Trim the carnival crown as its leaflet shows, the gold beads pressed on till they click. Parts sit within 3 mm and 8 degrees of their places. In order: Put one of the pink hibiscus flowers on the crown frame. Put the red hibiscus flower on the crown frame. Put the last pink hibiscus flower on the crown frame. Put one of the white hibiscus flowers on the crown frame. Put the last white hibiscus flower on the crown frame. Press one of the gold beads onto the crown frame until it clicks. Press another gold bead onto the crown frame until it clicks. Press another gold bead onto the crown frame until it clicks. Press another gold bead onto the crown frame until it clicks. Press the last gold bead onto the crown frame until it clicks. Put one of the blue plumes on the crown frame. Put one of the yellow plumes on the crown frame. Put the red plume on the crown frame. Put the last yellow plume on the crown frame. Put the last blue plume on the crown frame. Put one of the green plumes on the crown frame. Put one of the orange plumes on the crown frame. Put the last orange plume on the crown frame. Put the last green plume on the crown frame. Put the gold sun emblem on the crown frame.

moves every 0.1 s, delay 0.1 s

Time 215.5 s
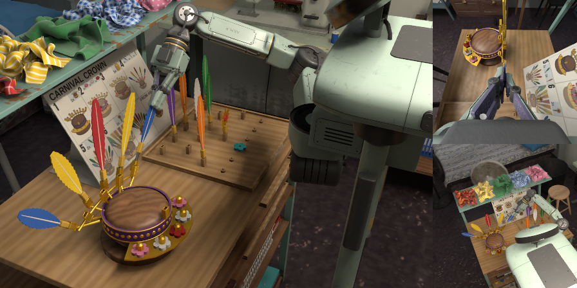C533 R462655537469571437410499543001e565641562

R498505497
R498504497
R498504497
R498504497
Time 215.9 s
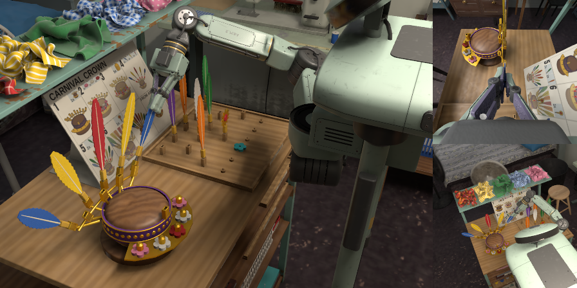C533 R461657536469571437410499543001e565641562

R499505496
R499504497
hold
hold
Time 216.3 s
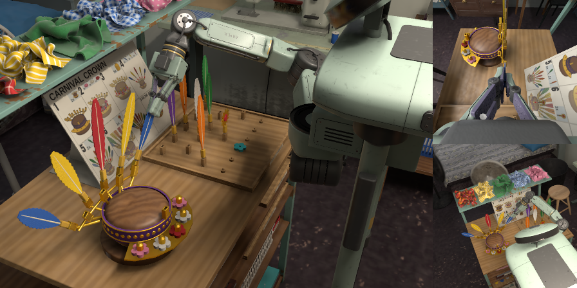C533 R460659535469571437410499543001e565642562

R500500500500500500524
hold
hold
hold
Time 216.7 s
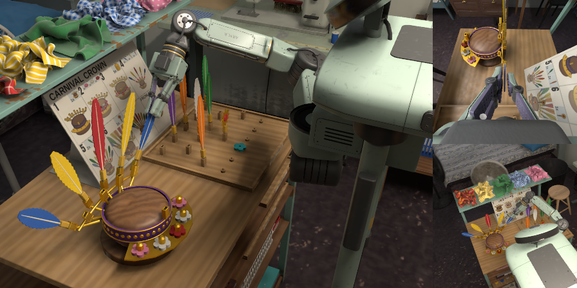C533 R460659535469571437410499543017e565642562

hold
hold
R502496503
R504489509
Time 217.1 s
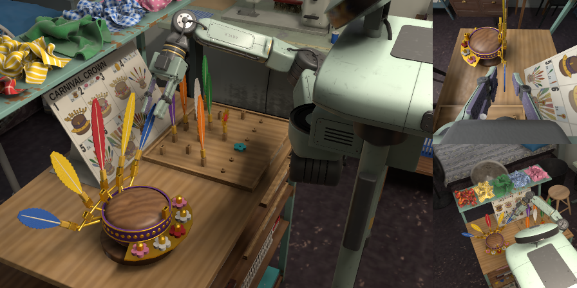C533 R461658535469571437410499543030e565642562

R508483515
R510481518
R515481523501500500500
R521483530503500500500
